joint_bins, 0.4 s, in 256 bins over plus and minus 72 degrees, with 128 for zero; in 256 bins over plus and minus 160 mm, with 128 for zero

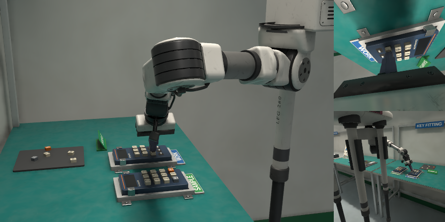R joints -28 99 110 136 -76 -43 -15, 488 -295 54, -6 -46 -89, 99 -13 0, 0. Torso joints 654. Base. Camera 844 863 508, -32 -91 -27, -94 33 0

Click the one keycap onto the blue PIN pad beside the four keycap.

129 126 131 127 131 128 127 0 127 128 128 128
